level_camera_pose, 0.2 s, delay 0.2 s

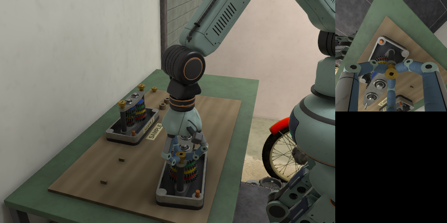R 30 448 616, -1 100 1, -98 -1 19, 19, tips 0 -17 131, 16 8 131, -14 9 131. Base. Camera 1353, 0 45 89, 100 1 0
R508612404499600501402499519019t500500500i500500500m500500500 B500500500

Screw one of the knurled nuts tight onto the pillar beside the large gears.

R507612404499600501444499583004t500517488i476488479m523486480
